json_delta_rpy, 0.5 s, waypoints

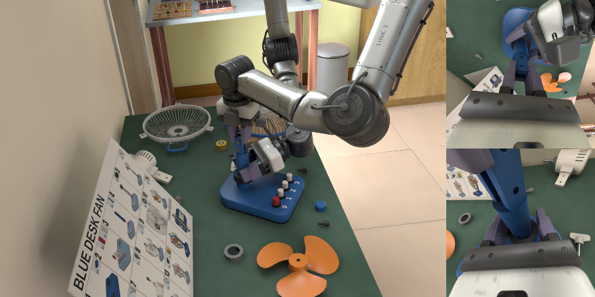R 323 -30 88, 91 -33 -26, -34 -94 0, 54. L 322 -28 192, -1 -1 -100, -46 89 0, 21. Base. Camera 897 770 812, -45 -70 -55, -80 59 -9

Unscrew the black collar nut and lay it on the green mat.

{"right": {"position": {"x": 1.0, "y": 4.3, "z": 0.2}, "rotation": {"roll": 0.3, "pitch": -0.7, "yaw": 54.1}, "grip": 0.47}, "left": {"position": {"x": 2.0, "y": 1.9, "z": -3.3}, "rotation": {"roll": 0.3, "pitch": -0.8, "yaw": 0.3}, "grip": 0.00}, "base": {"forward": -0.3, "left": -0.4, "turn_left": 0.0}}
